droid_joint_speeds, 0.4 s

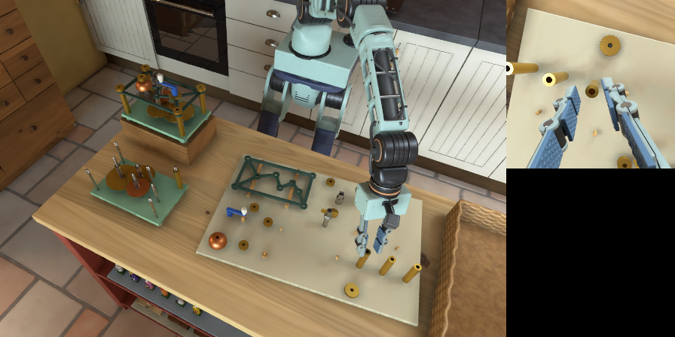R joints -33 59 -2 56 4 51 -7, 645 386 941, 19 15 -97, 59 -81 -1, 32. Torso joints 401. Base. Camera 1118 289 1703, -58 -26 -77, -43 90 1

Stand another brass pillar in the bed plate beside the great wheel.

[0.00, 0.10, 0.01, 0.02, 0.00, -0.12, -0.01, 0.77, 0.000, 0.000, 0.000, 0.000]
